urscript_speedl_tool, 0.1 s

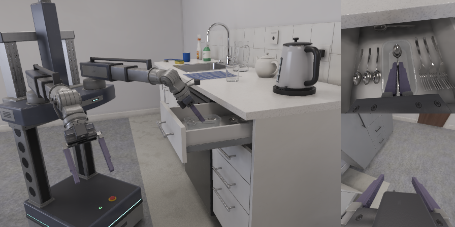R -224 344 620, 39 72 -58, -87 7 -49, 80. L 119 370 1108, 55 83 12, 21 0 -98, 5. Camera 428, -2 29 96, 100 6 0

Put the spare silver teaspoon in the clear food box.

speedl(in_tool([-0.063, 0.012, 0.072, 0.00, 0.00, 0.00]), a=5) # right
rq_move(0) # right
speedl(in_tool([-0.054, 0.000, 0.081, 0.00, 0.00, 0.00]), a=5) # left
rq_move(254) # left
